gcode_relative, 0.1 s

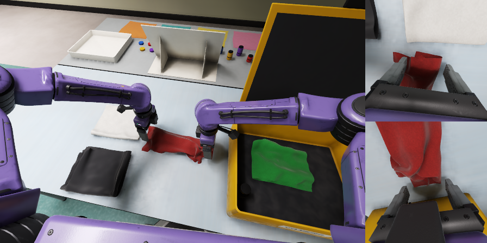R 436 -73 45, -2 -16 -99, 99 -15 0, 85. L 490 190 43, 0 0 -100, 98 -21 0, 84. Base. Head 6 54. Camera 122 7 643, 58 6 -81, 10 -100 0

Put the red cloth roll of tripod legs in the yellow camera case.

T1 G91 G1 X0.2 Y0.1 Z-2.5
T2 G91 G1 X0.0 Y0.0 Z-2.4
